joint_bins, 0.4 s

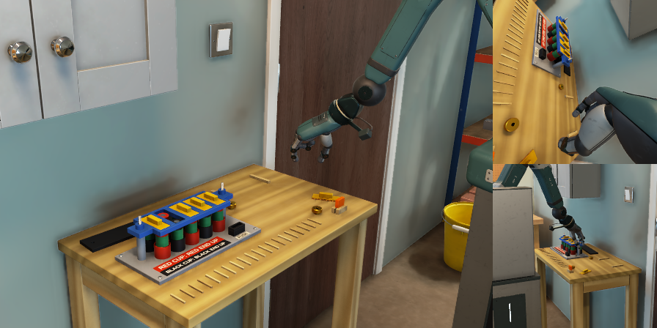R joints 74 24 132 -20 -34, 186 -474 134, -27 -29 -92, 67 -74 4, 29, tips 15 16 124, 15 78 126, 7 44 74. Torso joints 657. Base. Camera 1309 296 628, -71 -61 -35, -66 75 2

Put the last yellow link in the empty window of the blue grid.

154 144 134 116 149 79 128 128 128 128 128 128 128 128 128 128 128 128 128
